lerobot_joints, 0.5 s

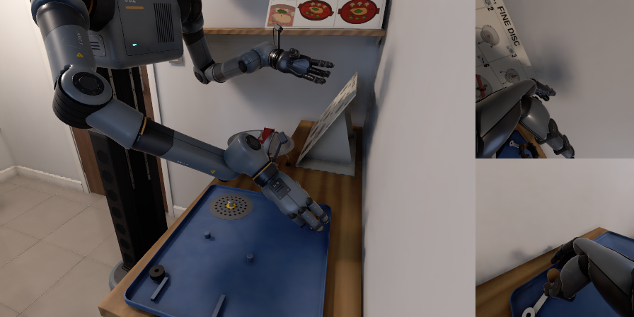R joints 41 35 -77 71 -8 -41 150, 685 -93 49, 41 50 -76, 77 -64 -1, 41, tips 17 20 123, 26 78 125, 6 78 124, -13 40 66. L joints -13 32 -14 131 9 -25 135, 553 180 354, 58 -79 17, -77 -48 42, 96, tips 17 13 122, 29 -106 123, 6 -107 125, -18 -107 121. Torso joints 822. Base. Camera 810 -637 467, -47 76 -45, 85 52 -1
{"right_j1.pos": 41.5, "right_j2.pos": 34.7, "right_j3.pos": -76.7, "right_j4.pos": 71.0, "right_j5.pos": -7.6, "right_j6.pos": -40.6, "right_j7.pos": 150.1, "right_grip.pos": 43, "right_thumb_x.pos": 17.2, "right_thumb_y.pos": 19.7, "right_thumb_z.pos": 123.4, "right_index_x.pos": 26.3, "right_index_y.pos": 77.6, "right_index_z.pos": 124.7, "right_middle_x.pos": 5.6, "right_middle_y.pos": 77.6, "right_middle_z.pos": 124.1, "right_ring_x.pos": -13.1, "right_ring_y.pos": 40.3, "right_ring_z.pos": 65.5, "left_j1.pos": -12.6, "left_j2.pos": 31.8, "left_j3.pos": -14.4, "left_j4.pos": 131.1, "left_j5.pos": 9.1, "left_j6.pos": -24.9, "left_j7.pos": 134.5, "left_grip.pos": 100, "left_thumb_x.pos": 16.8, "left_thumb_y.pos": 12.6, "left_thumb_z.pos": 122.0, "left_index_x.pos": 29.1, "left_index_y.pos": -106.0, "left_index_z.pos": 123.5, "left_middle_x.pos": 5.6, "left_middle_y.pos": -106.9, "left_middle_z.pos": 124.6, "left_ring_x.pos": -18.0, "left_ring_y.pos": -107.0, "left_ring_z.pos": 121.0, "t1.pos": 821.8, "forward.pos": 0.0, "left.pos": 0.0, "turn_left.pos": 0.0}

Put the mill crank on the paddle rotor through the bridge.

{"right_j1.pos": 41.0, "right_j2.pos": 33.6, "right_j3.pos": -76.1, "right_j4.pos": 69.6, "right_j5.pos": -8.3, "right_j6.pos": -40.3, "right_j7.pos": 149.9, "right_grip.pos": 36, "right_thumb_x.pos": 17.1, "right_thumb_y.pos": 23.5, "right_thumb_z.pos": 124.1, "right_index_x.pos": 25.7, "right_index_y.pos": 70.7, "right_index_z.pos": 124.7, "right_middle_x.pos": 5.6, "right_middle_y.pos": 70.2, "right_middle_z.pos": 124.8, "right_ring_x.pos": -13.1, "right_ring_y.pos": 40.2, "right_ring_z.pos": 65.7, "left_j1.pos": -12.7, "left_j2.pos": 31.8, "left_j3.pos": -14.4, "left_j4.pos": 131.1, "left_j5.pos": 9.2, "left_j6.pos": -24.8, "left_j7.pos": 134.5, "left_grip.pos": 100, "left_thumb_x.pos": 16.8, "left_thumb_y.pos": 12.6, "left_thumb_z.pos": 122.0, "left_index_x.pos": 29.1, "left_index_y.pos": -106.0, "left_index_z.pos": 123.5, "left_middle_x.pos": 5.6, "left_middle_y.pos": -106.9, "left_middle_z.pos": 124.6, "left_ring_x.pos": -18.0, "left_ring_y.pos": -107.0, "left_ring_z.pos": 121.0, "t1.pos": 821.7, "forward.pos": 0.0, "left.pos": 0.0, "turn_left.pos": 0.0}
